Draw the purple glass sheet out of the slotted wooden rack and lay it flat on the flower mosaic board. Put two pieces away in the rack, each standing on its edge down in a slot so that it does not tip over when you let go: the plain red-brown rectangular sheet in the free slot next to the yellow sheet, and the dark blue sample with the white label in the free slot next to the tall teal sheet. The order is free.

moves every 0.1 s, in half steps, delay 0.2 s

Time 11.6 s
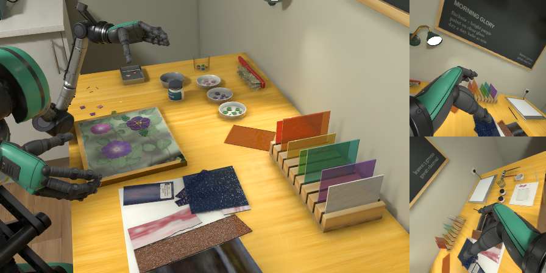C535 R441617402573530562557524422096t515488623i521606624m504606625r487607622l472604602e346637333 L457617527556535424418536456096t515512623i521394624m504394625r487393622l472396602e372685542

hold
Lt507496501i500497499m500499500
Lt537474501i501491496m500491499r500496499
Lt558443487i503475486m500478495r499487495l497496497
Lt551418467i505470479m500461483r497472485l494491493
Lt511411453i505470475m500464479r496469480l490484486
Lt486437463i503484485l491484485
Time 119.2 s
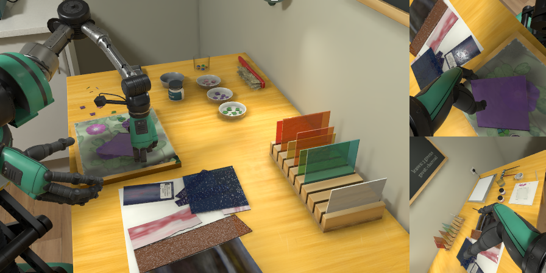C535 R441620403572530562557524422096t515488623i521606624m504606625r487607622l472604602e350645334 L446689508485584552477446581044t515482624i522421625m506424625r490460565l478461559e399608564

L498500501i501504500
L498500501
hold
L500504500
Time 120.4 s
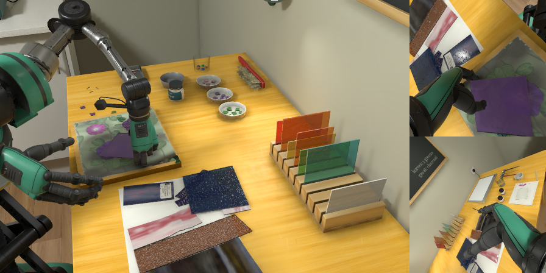C535 R441620402572530562557524422096t515488623i521606624m504606625r487607622l472604602e350645334 L446692508486585551477447582040t515482624i523427625m506427625r490460566l478461559e400609563

hold
Li500499501
hold
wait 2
L501500497
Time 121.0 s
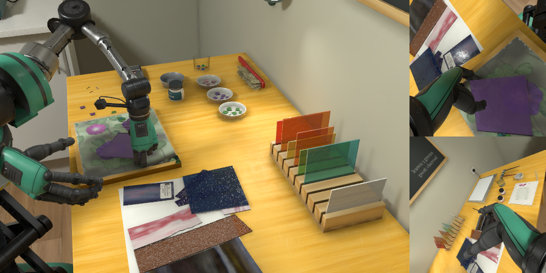C535 R441620403572530562557524422096t515488623i521606624m504606625r487607622l472604602e350645334 L446692508486585551477447582042t515482624i523425625m506425625r490460566l478461559e399608564

L502500493
L504500488i501498500
L505500484
L504498482
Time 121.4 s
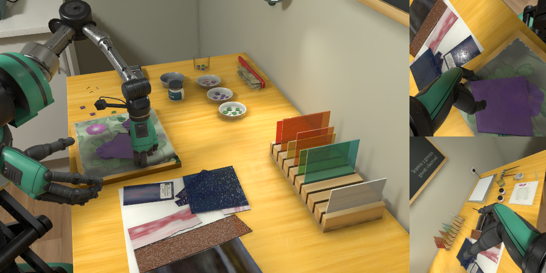C535 R441620403572530562557524422096t515488623i521606624m504606625r487607622l472604602e350645334 L446692507486585551477447582042t515482624i523425626m506425625r490460566l478461559e400609563

L504498482
L504498482i500498500
L504498482i500498500
L506498481
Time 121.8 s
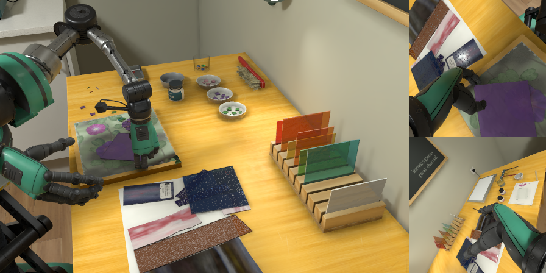C535 R441620403572530562557524422096t515488623i521606624m504606625r487607622l472604602e350645334 L447692503485585551477447582042t515482624i524424625m506424626r490460566l478461559e404612563

L505498484
L504498486i500501500
L503498491i500502500
hold
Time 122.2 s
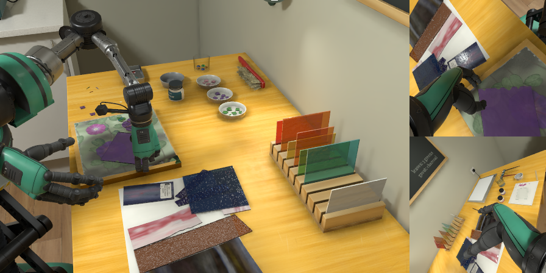C535 R441620403572530562557524422096t515488623i521606624m504606625r487607622l472604602e350645334 L449691499485585551477447582043t515482624i524423625m506424625r490460566l478461559e408617562

L499500498
hold
hold
L500500500
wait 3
L500500500
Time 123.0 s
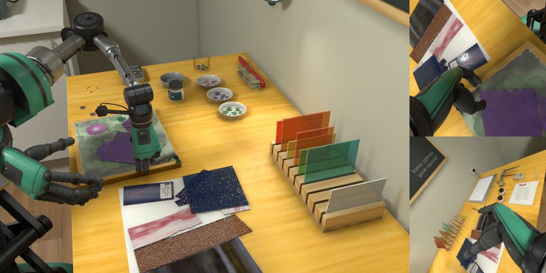C535 R441620403572530562557524422096t515488623i521606624m504606625r487607622l472604602e350645334 L449691498485585551477447582042t515482624i524425625m506424625r490460566l478461559e408618562

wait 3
Ri501500500r500492501l500499501
Ri502500500m501500500r500462496l502480507
Rm502500500r502437471l505448498
Ri502500500m502500500r502446450l507437471
Rr502473451l505458452
Rr501495472
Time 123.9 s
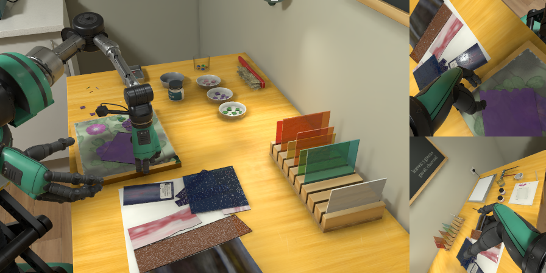C535 R441620403572530562557524422096t515488623i523605624m505606625r488553607l475566607e350645334 L449691498485585551477447582042t515482624i524425625m506424625r490460566l478461559e409618562

Rl501500484
Rl501500498
R501500502503500501500t500505501i500495501m500495500r500500499l500500497 L500496500t500499500i500501500m500501500
R503502503507502502500l500501497 L500492500t501493499i499504499m500504499r500499499
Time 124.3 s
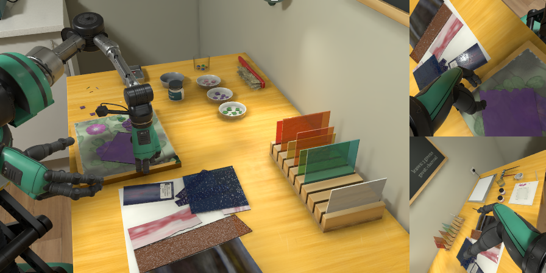C535 R441620403572530562557524422096t515488623i524605624m506606625r490540567l479538562e350645334 L449691498485585551477447582042t515482624i524425625m506424625r490460566l478461559e409618562

R512510504517504507500t500504501m500495500 L499476498t500498500i500502500m500502500
R524520509534508514500 L501452496t500496500i500502500m500502500
R534528514547512520500 L501432497494504496500t501489498i499506499m500506498r500500498l501500498
R537532517554516524500 L501424502485512488500t500499500i499500500m500501500r500500501l501500500
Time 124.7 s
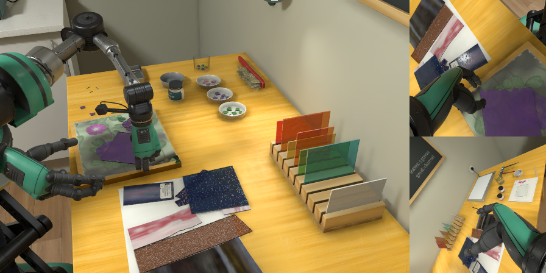C535 R442621403573528563555531423093t515492624i524600625m506602625r490540566l479539560e351646335 L449689498485585551477447582036t515478624i524427625m506427625r490460566l478461559e408617562

R536534520555518526500 L497422505475518481500t500494499i500503500m500504499r500500499l500500499
R537532522556518528500 L496424508466524475500t499506501i501498501m500498501r500500501l500500501
R535532524554520530500 L497426511463528470500
R534532525552522531500 L498432513460530469500
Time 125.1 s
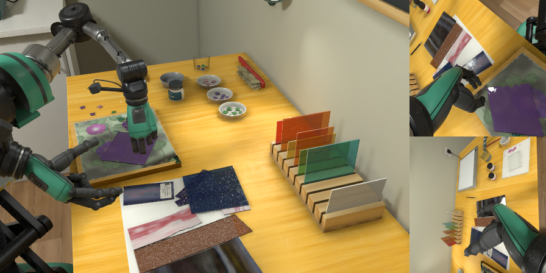C535 R451629407577514562536571439093t515493624i524600625m506601625r490540566l479539560e361654343 L449671498500592540481461590027t515473623i523430625m506431624r490459565l479461559e392607565

R532534525549524532500 L500440513458530470500
R528532528549524534500 L500446513458530470500
R525532530548526537500 L501452515460530469500
R521530531544526538500 L501460515460530469500
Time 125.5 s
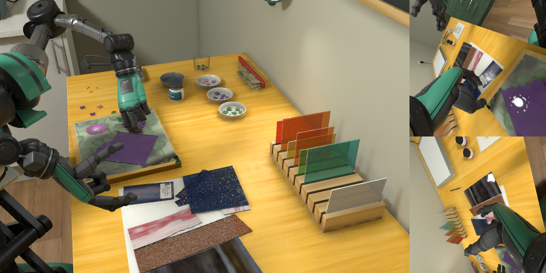C535 R459636412584510553508595469092t515493624i524600625m506601625r490540566l479539560e370658352 L450657499528596508497492600034t515477624i524429625m506429625r490460566l479461559e370613569

R518530534542528539500e532500538 L503470514460532469500
R516530537540530539500e528480520 L503478514460530467500e481596500
R513528540539530540500e523462507 L503484514460530467500e494604496
R508530542537532542500e522454503 L502490512462530468500e504588492
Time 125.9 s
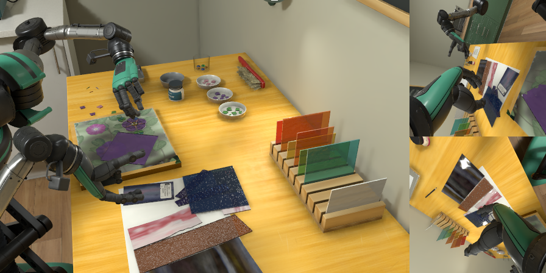C535 R463642418589517542481598500092t515493624i524600625m506601625r490540566l479539560e375659359 L451649501546586476518517597034t515477624i524429625m506429625r490460566l479461559e362626570

R504528543535534543500e523464513 L504494511463530470500
R500528544532534546500e527486531 L504498511465528472500
R495528548530532547500 L505500509473522477500
R492528551528534546500 L504502505485512486500
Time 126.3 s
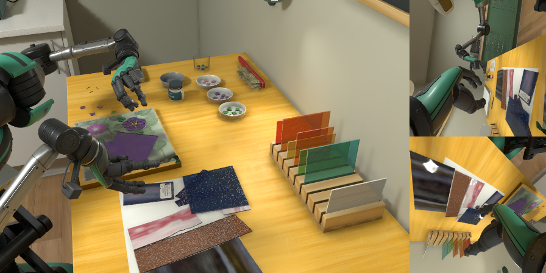C535 R465649426590535526457584534092t515493624i524600625m506601625r490540566l479539560e380651361 L452646502555561443545536582034t515477624i524429625m506429625r490460566l479461559e362645568

R488528552524536547500 L501500502494506494500
R485528556522536547500e521492544
R482530559520538548500e520474529
R480530559518538549500e519460519
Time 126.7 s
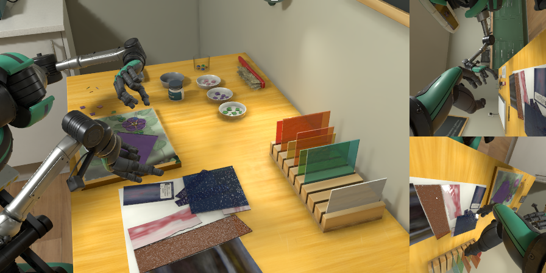C535 R464657437578561514445555563092t515493624i524600625m506601625r490540566l479539560e386651371 L452646503554545429558541571034t515477624i524429625m506429625r490460566l479461559e364651567

R476530561515538550500e517458520
R474530561513538551500e516458524
R471532564511538551500e516460528
R471532564509540552500e515460531
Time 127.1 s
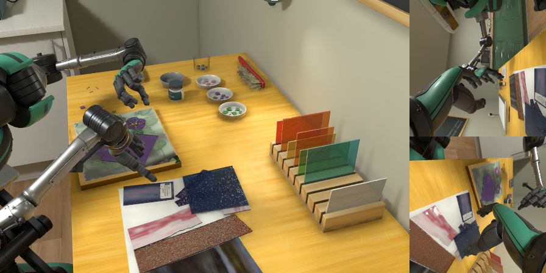C535 R458664450553585505452526584092t515493624i524600625m506601625r490540566l479539560e390644377 L452646503554546429558541571034t515477624i524429625m506429625r490460566l479461559e364651567

R472530562506538549500e511464534
R473530558504536545500e510474537
R477522546503528535500e506482530
R485514526503516520500e503488516
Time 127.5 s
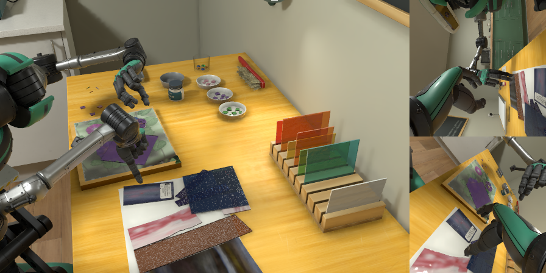C535 R450672465514599499476504597092t515493624i524600625m506601625r490540566l479539560e394634386 L452646503554546429558541571034t515477624i524429625m506429625r490460566l479461559e364651567

R493506511501508508500
hold
hold
hold
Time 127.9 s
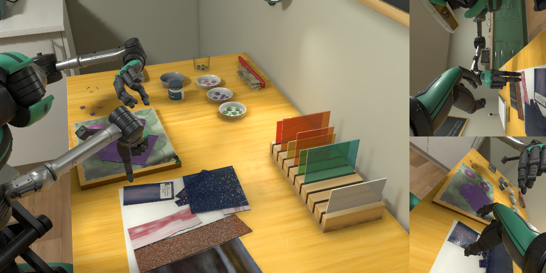C535 R447675470500600499487501599092t515493624i524600625m506601625r490540566l479539560e395632389 L452646503554546429558541571034t515477624i524429625m506429625r490460566l479461559e364651567

R500506500 L500506500
R500522500501500502500e507520496 L501522497501500502500e503524495
R502540499e513538489 L504540499e505546490
R501554497501500502500e518550484 L506552498501500502500e504560486
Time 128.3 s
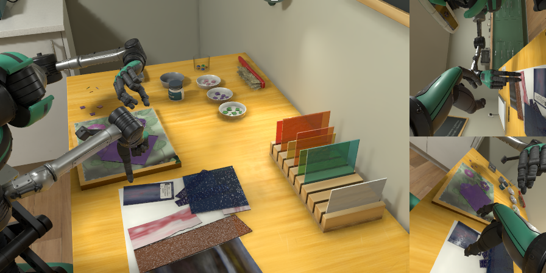C535 R447677470500600500487500599092t515493624i524600625m506601625r490540566l479539560e395634388 L452648503554546429558541571034t515477624i524429625m506429625r490460566l479461559e364652567

R503550497e515546482 L504550499e501558485
R500540500e516540484 L497540499e499556485
R497526503e516534486 L494528502499500498500e501556485
R496510501499500498500e513520487 L494512502e504550488
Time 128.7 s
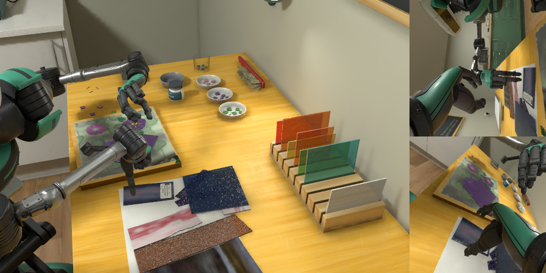C535 R448688470499600500487500599092t515493624i524600625m506600625r490540566l479539560e398642386 L453658503553547430557541571034t515477624i524429625m506429625r490460566l479461559e365662564

R498498501
L498496501499500498500
hold
hold
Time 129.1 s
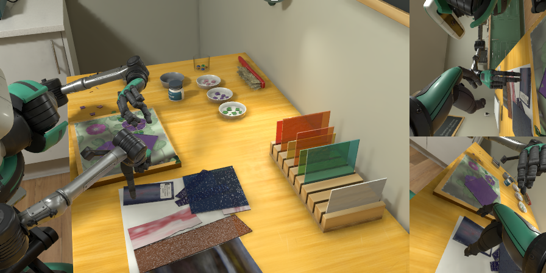C535 R447690470500600500487500599092t515493624i524600625m506601625r490540566l479539560e400647383 L453660503554546430558541571034t515477624i524429625m506429625r490460566l479461559e366672562

hold
R504502499
R505504503500498500500
R513510506502498499500
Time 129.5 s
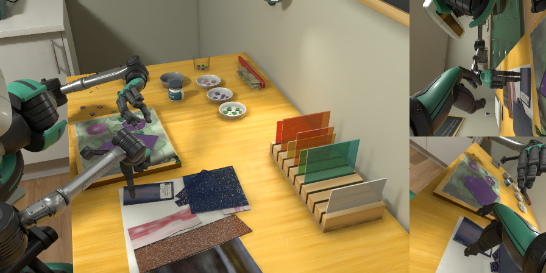C535 R447690470500600500487500599092t515493624i524600625m506601625r490540566l479539560e400647383 L452660503554546430558541571034t515477624i524429625m506429625r490460566l479461559e365671562

R522516510502498499500
R527522510503498501500
R527522510503496501500
R521520508
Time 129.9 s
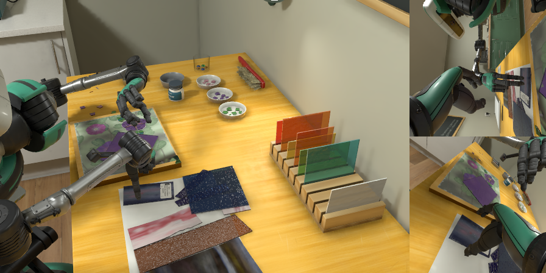C535 R451692472500600501486499599092t515493624i524600625m506601625r490540566l479539560e401648387 L452660503554546430558541571034t515477624i524429625m506429625r490460566l479461559e365671562

R513518506502500499500
R505514503502500499500
hold
R500502500
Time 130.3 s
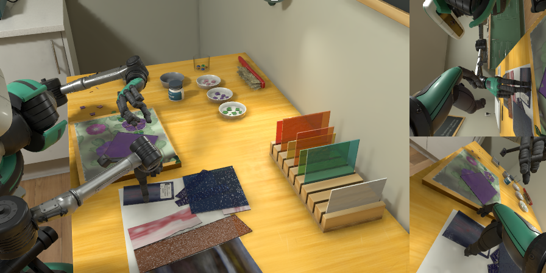C535 R455697473499600503484497599092t515493624i524600625m506601625r490540566l479539560e401651392 L452660503554546430558541571034t515477624i524429625m506429625r490460566l479461559e365671562

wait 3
R499502498
R501506497
R501508497
R499510498
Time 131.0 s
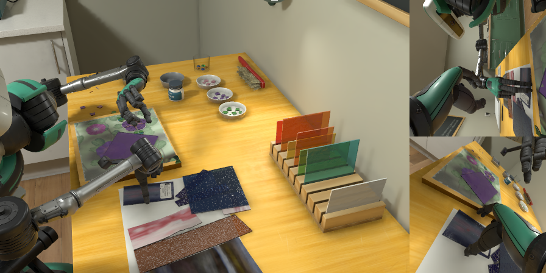C535 R455698473500600503484497599092t515493624i524600625m506601625r490540566l479539560e401652392 L452660503554546430558541571034t515477624i524429625m506429625r490460566l479461559e365671562

R499510498
R500510500
R500500500
Rt500501500
